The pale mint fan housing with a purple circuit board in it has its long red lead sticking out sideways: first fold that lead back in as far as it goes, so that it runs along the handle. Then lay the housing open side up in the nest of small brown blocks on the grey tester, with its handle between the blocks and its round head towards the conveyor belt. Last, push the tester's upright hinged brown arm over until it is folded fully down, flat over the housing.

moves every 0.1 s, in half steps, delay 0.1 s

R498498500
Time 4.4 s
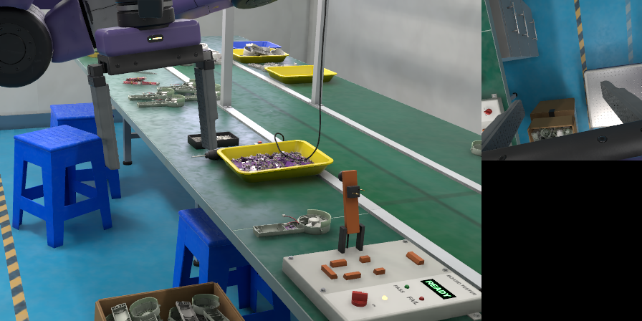C518 R481563451512599496411509456110e507512530

R505500509500502500500
R517504522500504500494
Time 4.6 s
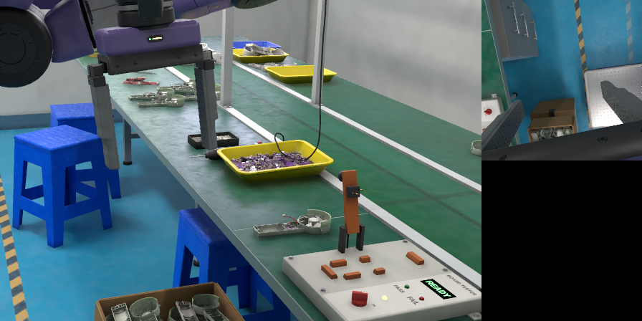C518 R481563452512599496410509456110e507512531

R532512542502506502500
R545518561502508502495e487516583
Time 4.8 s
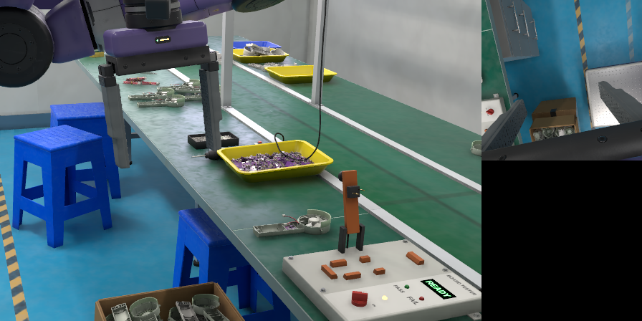C518 R485565456511599496409509458104e508515536

R552524574500508502500e476512602
R556528583502506502496e474528604
